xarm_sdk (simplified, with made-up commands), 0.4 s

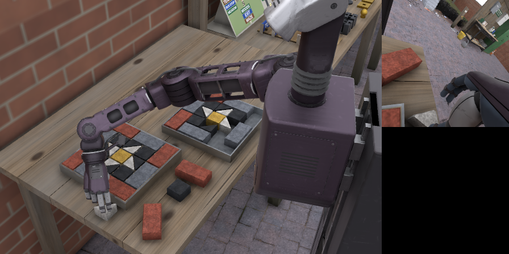R 513 -17 72, -1 1 -100, -43 90 1, 44, tips 13 11 105, 20 68 105, 5 68 106, -9 34 56, -18 33 50. Base. Camera 94 675 1002, 19 -73 -65, -97 -25 0
arm.set_servo_cartesian([513.1, -17.5, 72.0, 179.5, -0.1, -154.6])
arm.set_gripper_position(467)
arm.move_thumb(12.7, 10.8, 104.7)
arm.move_index(20.2, 67.6, 105.4)
arm.move_middle(4.9, 67.8, 105.7)
arm.move_ring(-8.5, 34.1, 55.6)
arm.move_little(-18.1, 33.0, 50.3)
base.move(0.0, 0.0, 0.0)

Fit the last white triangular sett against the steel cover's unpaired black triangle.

arm.set_servo_cartesian([520.0, -17.5, 51.3, 180.0, -0.2, -154.5])
arm.set_gripper_position(469)
arm.move_thumb(12.8, 10.9, 104.7)
arm.move_ring(-8.6, 34.0, 54.8)
arm.move_little(-17.9, 33.0, 50.4)
